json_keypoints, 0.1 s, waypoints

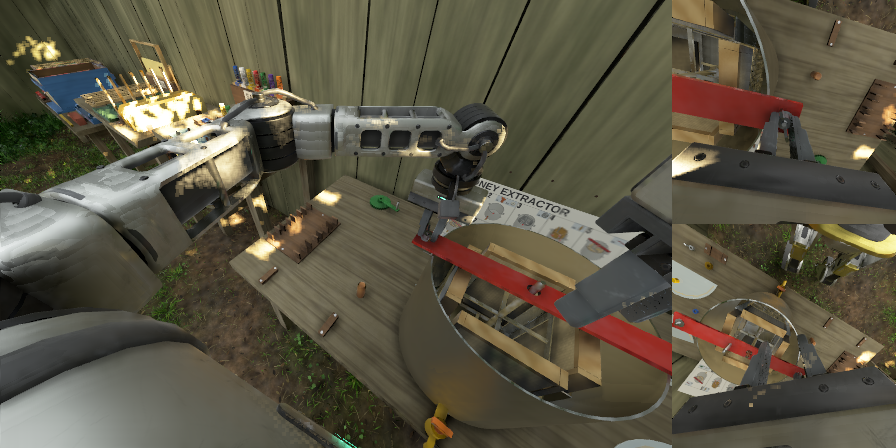R 271 -120 500, 0 0 -100, -51 86 0, 38. L 473 -1 324, 0 0 -100, 20 98 0, 16. Base. Head 26 46. Camera 112 35 668, 62 31 -72, 44 -90 0
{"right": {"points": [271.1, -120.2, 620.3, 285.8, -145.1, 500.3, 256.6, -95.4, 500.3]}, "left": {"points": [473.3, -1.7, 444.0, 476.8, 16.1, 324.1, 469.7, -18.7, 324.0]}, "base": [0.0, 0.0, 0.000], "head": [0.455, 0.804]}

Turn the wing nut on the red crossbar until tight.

{"right": {"points": [271.7, -120.2, 620.5, 286.3, -145.1, 500.5, 257.1, -95.4, 500.4]}, "left": {"points": [474.5, -1.7, 444.7, 477.9, 7.5, 324.7, 469.3, -10.6, 324.7]}, "base": [-0.1, 0.0, 0.000]}
